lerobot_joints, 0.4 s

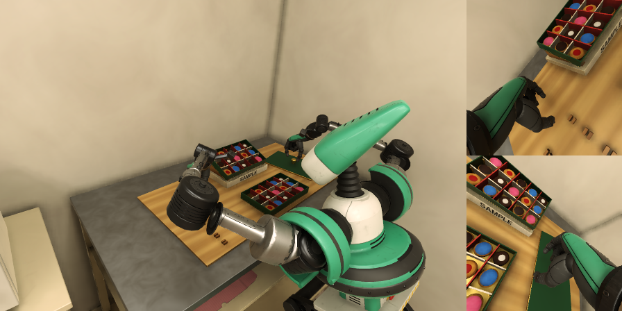R joints 141 80 -101 121 80 -76 42, 533 -299 121, 0 0 -100, 100 0 0, 29, tips 15 16 125, 15 77 125, 6 43 74, -10 40 66, -21 39 59. L joints -32 133 55 102 95 -47 33, 628 153 81, 0 -1 -100, -94 35 0, 29, tips 15 -16 124, 15 -78 125, 6 -43 74, -10 -40 66, -21 -39 59. Torso joints 98. Base. Camera -135 685 689, 66 -60 -45, -65 -76 6
{"right_j1.pos": 141.2, "right_j2.pos": 80.4, "right_j3.pos": -101.4, "right_j4.pos": 121.1, "right_j5.pos": 80.3, "right_j6.pos": -76.2, "right_j7.pos": 41.8, "right_grip.pos": 30, "right_thumb_x.pos": 15.5, "right_thumb_y.pos": 15.9, "right_thumb_z.pos": 124.7, "right_index_x.pos": 15.0, "right_index_y.pos": 77.1, "right_index_z.pos": 125.2, "right_middle_x.pos": 6.3, "right_middle_y.pos": 43.3, "right_middle_z.pos": 73.9, "right_ring_x.pos": -9.7, "right_ring_y.pos": 39.9, "right_ring_z.pos": 66.0, "right_little_x.pos": -21.2, "right_little_y.pos": 39.1, "right_little_z.pos": 59.2, "left_j1.pos": -31.5, "left_j2.pos": 133.3, "left_j3.pos": 54.9, "left_j4.pos": 101.7, "left_j5.pos": 95.3, "left_j6.pos": -47.5, "left_j7.pos": 33.0, "left_grip.pos": 30, "left_thumb_x.pos": 15.1, "left_thumb_y.pos": -16.3, "left_thumb_z.pos": 124.4, "left_index_x.pos": 15.1, "left_index_y.pos": -77.6, "left_index_z.pos": 125.0, "left_middle_x.pos": 6.5, "left_middle_y.pos": -43.2, "left_middle_z.pos": 73.7, "left_ring_x.pos": -10.1, "left_ring_y.pos": -40.3, "left_ring_z.pos": 66.1, "left_little_x.pos": -21.4, "left_little_y.pos": -39.1, "left_little_z.pos": 59.5, "t1.pos": 98.3, "forward.pos": 0.0, "left.pos": 0.0, "turn_left.pos": 0.0}

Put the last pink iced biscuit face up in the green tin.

{"right_j1.pos": 141.2, "right_j2.pos": 80.4, "right_j3.pos": -101.4, "right_j4.pos": 121.0, "right_j5.pos": 80.3, "right_j6.pos": -76.2, "right_j7.pos": 41.8, "right_grip.pos": 31, "right_thumb_x.pos": 15.6, "right_thumb_y.pos": 16.0, "right_thumb_z.pos": 124.7, "right_index_x.pos": 15.0, "right_index_y.pos": 76.4, "right_index_z.pos": 125.2, "right_middle_x.pos": 6.3, "right_middle_y.pos": 43.3, "right_middle_z.pos": 73.8, "right_ring_x.pos": -9.8, "right_ring_y.pos": 39.9, "right_ring_z.pos": 65.3, "right_little_x.pos": -21.0, "right_little_y.pos": 39.1, "right_little_z.pos": 59.5, "left_j1.pos": -32.0, "left_j2.pos": 133.3, "left_j3.pos": 55.0, "left_j4.pos": 98.9, "left_j5.pos": 96.5, "left_j6.pos": -47.9, "left_j7.pos": 30.9, "left_grip.pos": 33, "left_thumb_x.pos": 15.2, "left_thumb_y.pos": -15.0, "left_thumb_z.pos": 124.4, "left_index_x.pos": 15.1, "left_index_y.pos": -78.5, "left_index_z.pos": 124.9, "left_middle_x.pos": 6.5, "left_middle_y.pos": -43.3, "left_middle_z.pos": 73.8, "left_ring_x.pos": -10.2, "left_ring_y.pos": -40.3, "left_ring_z.pos": 65.8, "left_little_x.pos": -21.2, "left_little_y.pos": -39.1, "left_little_z.pos": 59.5, "t1.pos": 98.3, "forward.pos": 0.0, "left.pos": 0.0, "turn_left.pos": 0.0}
